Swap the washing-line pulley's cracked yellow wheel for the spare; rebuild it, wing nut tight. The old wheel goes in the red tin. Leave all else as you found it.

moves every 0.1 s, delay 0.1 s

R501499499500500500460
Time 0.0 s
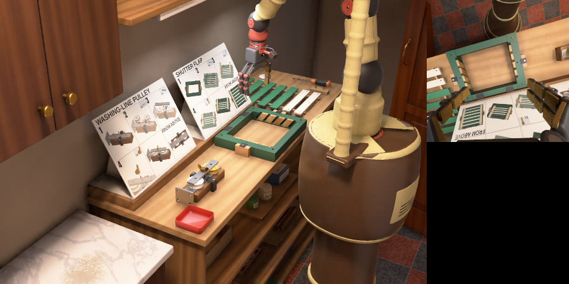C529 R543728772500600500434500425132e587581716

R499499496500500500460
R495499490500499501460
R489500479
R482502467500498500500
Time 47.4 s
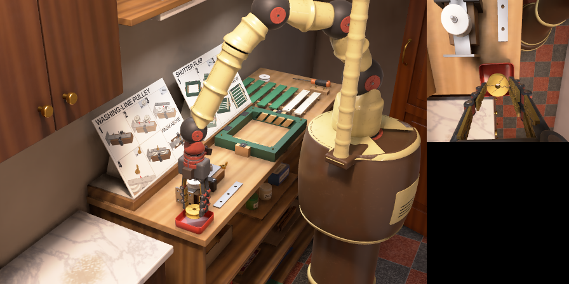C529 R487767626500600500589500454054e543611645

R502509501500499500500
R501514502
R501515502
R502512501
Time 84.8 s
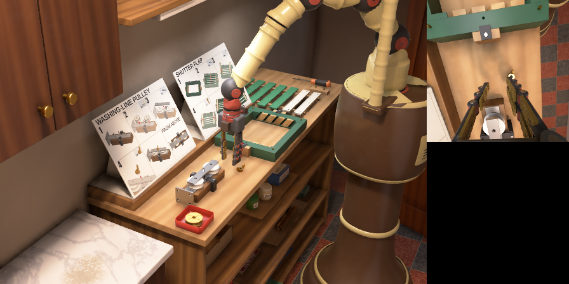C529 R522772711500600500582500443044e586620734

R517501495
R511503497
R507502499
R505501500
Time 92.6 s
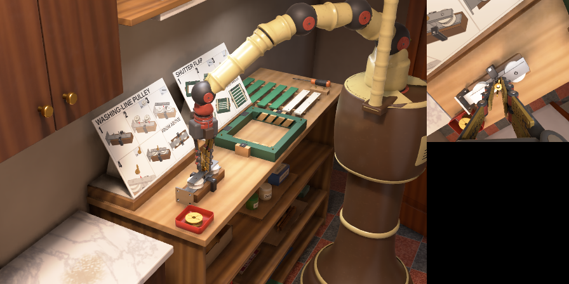C529 R493762680500600500595500531016e577639721

R502499501500555500500
R502499501500556500500
R502499500500556500500
R502499500500555500500
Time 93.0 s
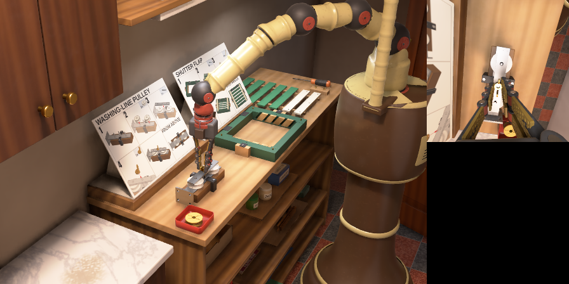C529 R493762681500600500587500450016e576639721

R502499500500555500500
R502499500500555500500
R502498500500556500500
R502498500500556500500
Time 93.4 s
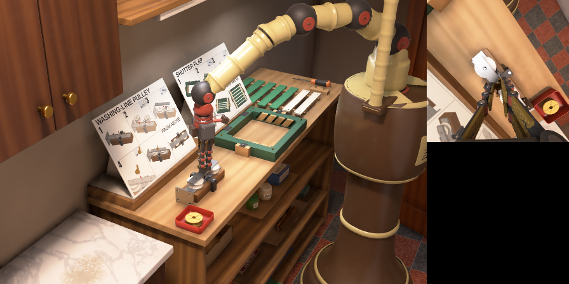C529 R493762681500600501523501403016e576640721

R502498500500555500500
R502498500500555501500
R502498500500556501500
R502498500500556500500
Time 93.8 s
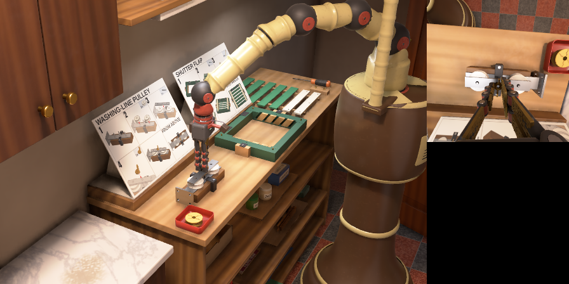C529 R494762681500600501444500417016e577639720

R502498500500555500500
R502498500500555500500
R502498500500555500500
R502498500500555500500
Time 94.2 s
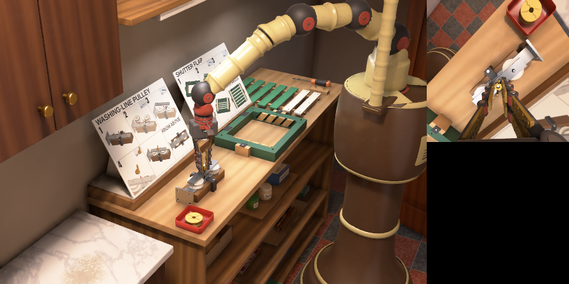C529 R494762680501600500401501485016e576639720

R501498500500555500500
R501498500500554500500
R501498500500548500500
R501498500500538500536
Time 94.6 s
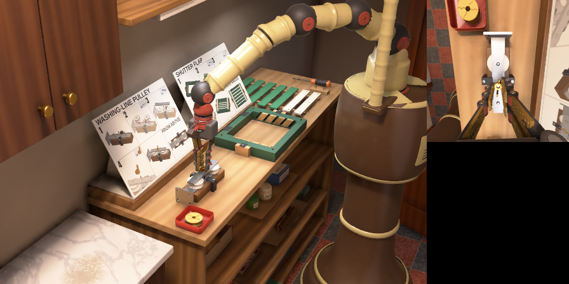C529 R494762680501600500421500561016e576640721

R502498500500523500500
R502498500500510500500
R502498500500502500500
R502498501500496500500
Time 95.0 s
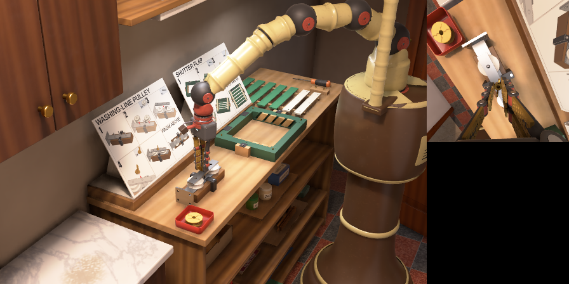C529 R493762680501600500442500581021e576640721

R502498501500483500500
R502497501500469501500
R502497500500457501500
R503498500500449500500
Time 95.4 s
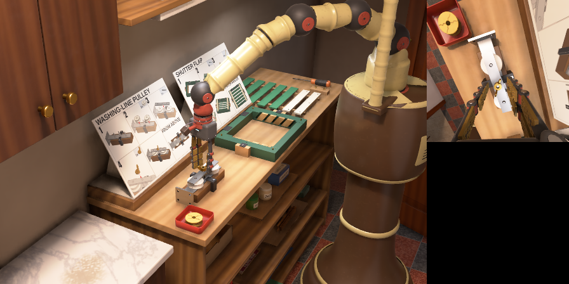C529 R493762680500600500419500558052e576639721

R503498500500446500500
R502498501500445500500
R502498501500445500500
R502498501500445500500
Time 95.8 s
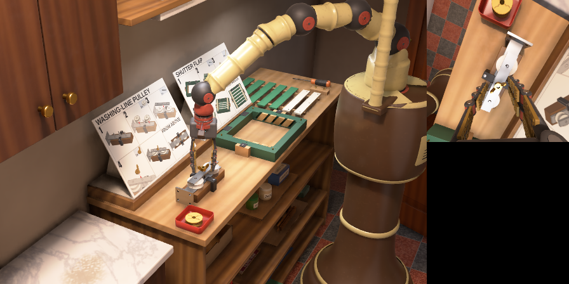C529 R494762680500600500402500482052e576639721

R502498501500445500500
R502497501500445500500
R502498501500445500500
R501498500500445501500
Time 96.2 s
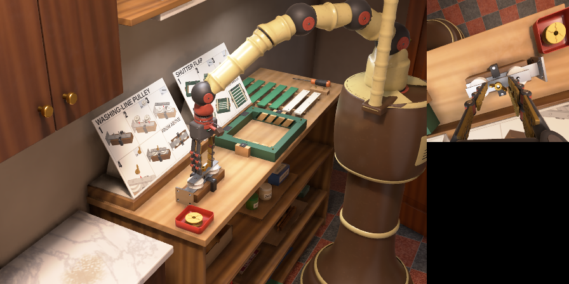C529 R494762681500600500447500416052e576639721

R501498500500445500500
R502497500500445500500
R502498501500445500500
R502498501500445500500
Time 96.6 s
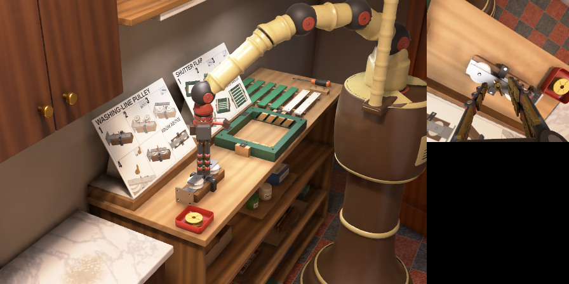C529 R494762681500600500526500403052e576639721

R501498500500445500500
R501498500500445501500
R502498500500445501500
R502498500500445500500
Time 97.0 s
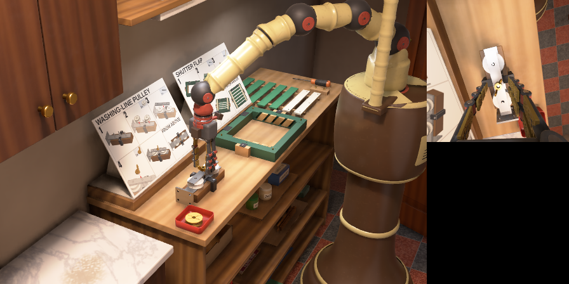C529 R493762681500600500588500453052e576639721

R502498500500445500500
R502498500500445500500
R502498500500445500500
R502498500500445500500
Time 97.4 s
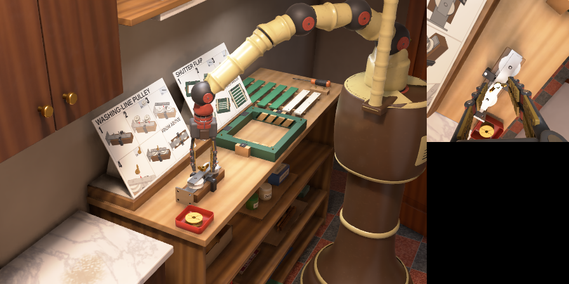C529 R493762680500600500594500533052e576639721

R502498500500445501500
R502498500499445501500
R502497500500446500500
R502498500500447500460
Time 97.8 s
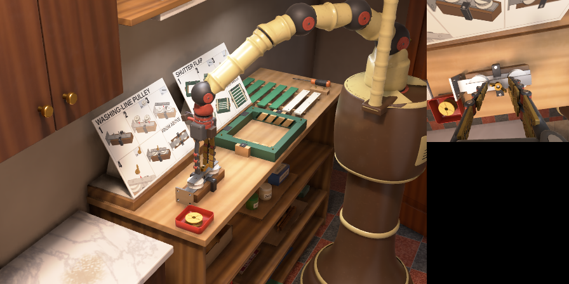C529 R493762680500600500540500592052e576639721

R502498500500453500460
R502498500500462500460
R502497500500477500500
R502498500500490500500
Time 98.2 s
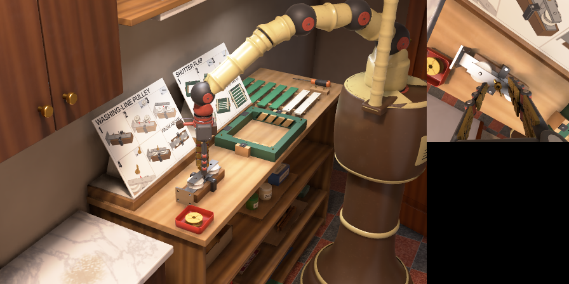C529 R493762680501600500478500598050e576640720

R502498501500497501460
R502498501500500501460
hold
hold
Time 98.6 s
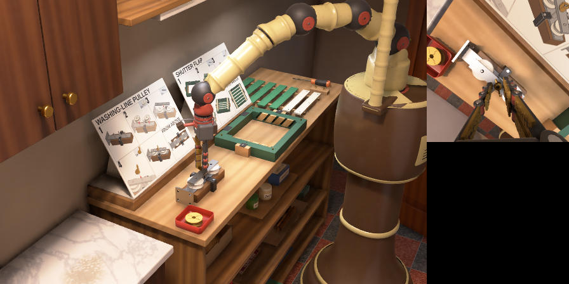C529 R493762680500600500473500596018e576639720

hold
hold
hold
R502498500500515500500
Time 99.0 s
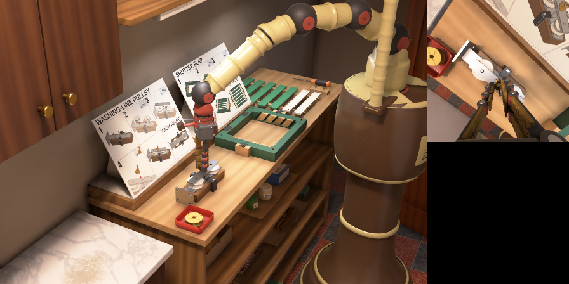C529 R493762680500600500474500596016e576639720

R502498500500531500500
R502498500500543500500
R502498500500551500500
R502498500500555500500
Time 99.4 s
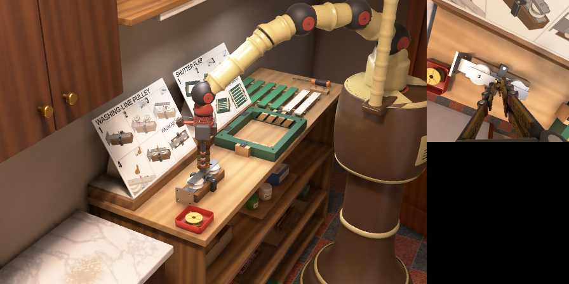C529 R493762680500600500522500597016e576639720

R502498500499555500500
R502498501499555500500
R502498501500556500500
R502498501500556500500
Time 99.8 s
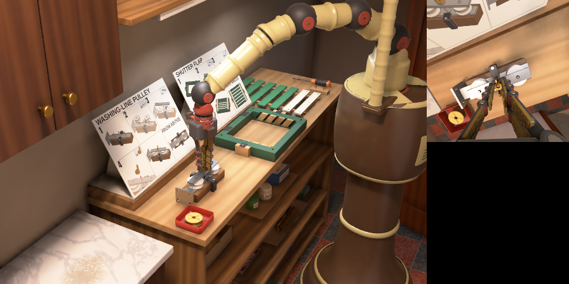C529 R493762680500600500587500550016e576639721

R502498501500555500500
R502498501500555500500
R502498501500555500500
R502498501500556500500
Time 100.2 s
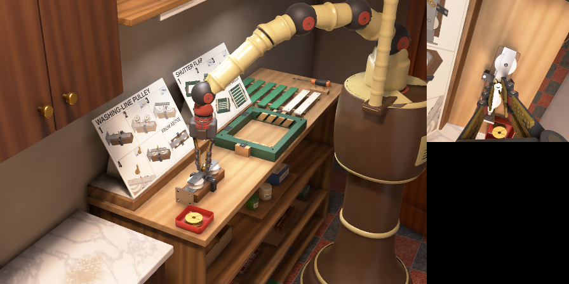C529 R493762680500600500595500470016e576639721

R502498501500556500500
R502498501500555500500
R502498501500555500500
R502498500500556500500
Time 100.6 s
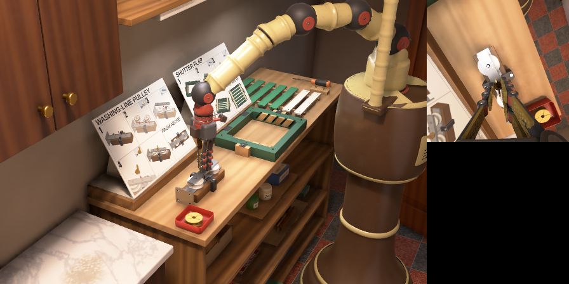C529 R493762681500600500542500409016e576639721

R502498500500556500500
R502498500500555500500
R502498500500555500500
R502498500500555500500
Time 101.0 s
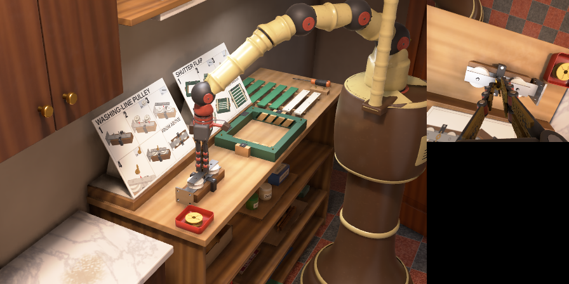C529 R494762681500600501462501407016e576639720

R502498500500555500500
R502498500500556500500
R502498500500556500500
R502498500500555500500
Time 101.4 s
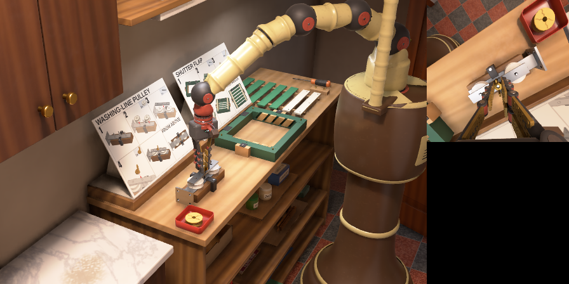C529 R494763680500600500406501465016e576639720

R502498500500555500500
R502498500500556500500
R502498500500554500500
R502498500500547500500
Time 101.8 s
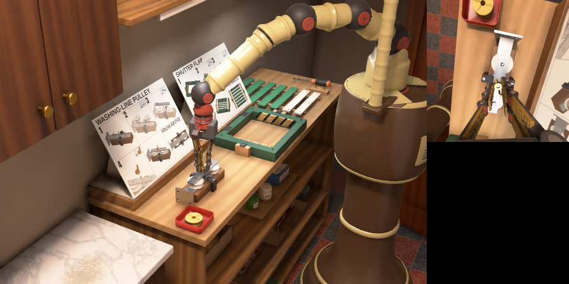C529 R494763680500600500411500545016e576639721

R502498500500538500536
R502498500500524500500
R502498500500510500500
R502498500500501500500
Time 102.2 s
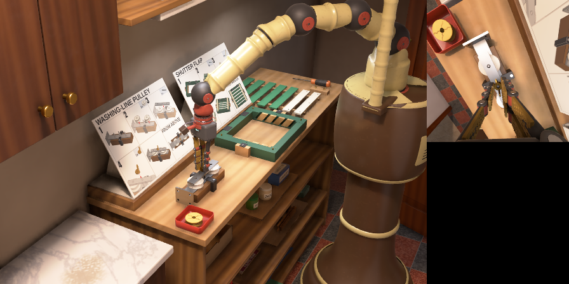C529 R494763680500600500441500581018e576639720

R502498500500495500500
R502498501500483500500
R502497501500470500500
R502497501500457500500
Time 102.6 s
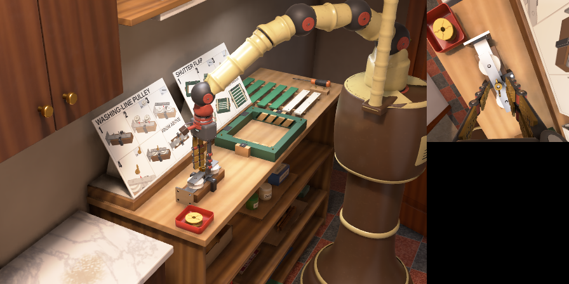C529 R494763680501600500429500570049e576639720

R502498500500449501500
R502498500500446501500
R502498501500445500500
R502498501500445500500
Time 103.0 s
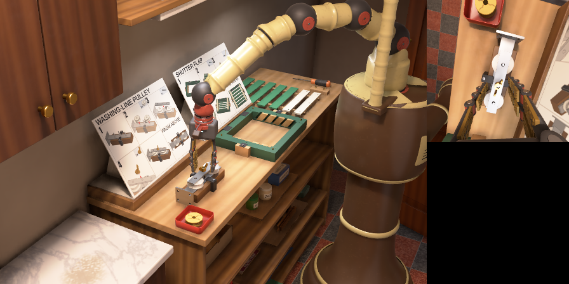C529 R494763680500600500400500502052e576639720

R502498501500445500500
R502497501500445500500
R501497501500445500500
R501498501500445500500
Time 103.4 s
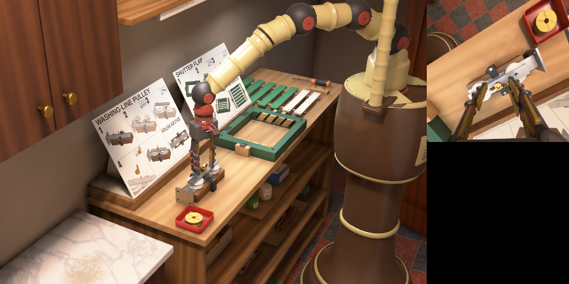C529 R494762681500600500430500428052e576639721

R502498500500445500500
R502498500500445500500
R502498500500445500500
R501498500500445501500
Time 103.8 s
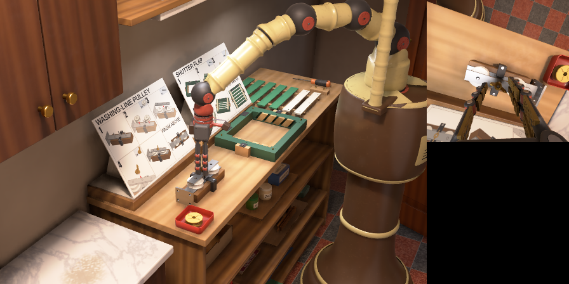C529 R494762681500600500505500400052e576639721

R501498500500445501500
R502498500500445500500
R502498500500445500500
R501498500500445500500
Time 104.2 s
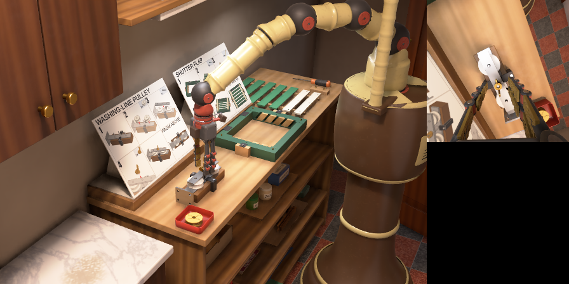C529 R493763680500600500577500436052e576639721

R502498500500445500500
R502498500500445501500
R502497500500445501500
R502497500500445500500
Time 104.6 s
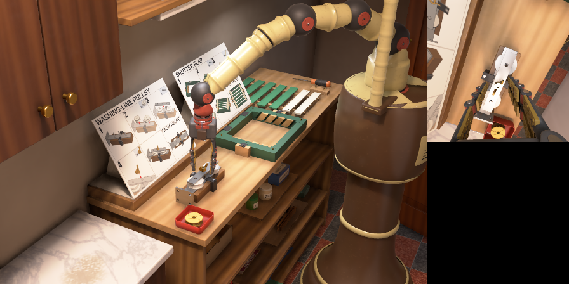C529 R493763680500600500599500513052e576639721

R502498500500445500500
R502499500500445500500
R502498500500445500500
R502497500500446500500
